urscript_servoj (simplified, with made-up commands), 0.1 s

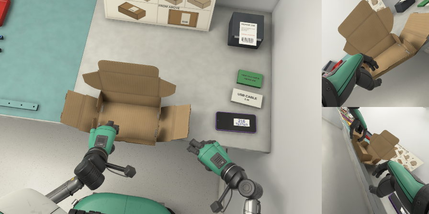R joints -27 32 18 117 90 -54 -68, 360 -253 852, 29 30 -91, 58 70 42, 31, tips 15 24 124, 23 70 125, 6 70 125, -10 40 66, -21 39 60. L joints 1 17 -48 127 -28 -82 50, 366 26 865, 19 1 -98, -98 -2 -19, 32, tips 15 -23 124, 24 -70 125, 7 -70 125, -10 -40 66, -22 -39 60. Torso joints 307. Base. Camera 148 -140 1829, 34 2 -94, 14 -99 3
right: servoj([-0.4792, 0.5528, 0.3054, 2.0463, 1.5639, -0.9510, -1.1888])
right: rq_move(172)
right: set_thumb([0.015, 0.024, 0.124])
right: set_index([0.023, 0.070, 0.125])
right: set_middle([0.006, 0.070, 0.125])
right: set_ring([-0.010, 0.040, 0.066])
right: set_little([-0.021, 0.039, 0.060])
left: servoj([0.0152, 0.3022, -0.8377, 2.2177, -0.4856, -1.4246, 0.8722])
left: rq_move(170)
left: set_thumb([0.015, -0.023, 0.124])
left: set_index([0.024, -0.070, 0.125])
left: set_middle([0.007, -0.070, 0.125])
left: set_ring([-0.010, -0.040, 0.066])
left: set_little([-0.022, -0.039, 0.060])
set_torso([0.307])
set_base([0.000, 0.000, 0.0000])

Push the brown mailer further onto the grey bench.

right: servoj([-0.4715, 0.5579, 0.3072, 2.0406, 1.5737, -0.9592, -1.1923])
right: rq_move(171)
right: set_thumb([0.015, 0.023, 0.124])
right: set_middle([0.006, 0.071, 0.125])
left: servoj([0.0081, 0.3076, -0.8337, 2.1706, -0.4895, -1.3747, 0.8986])
left: rq_move(171)
left: set_thumb([0.015, -0.024, 0.124])
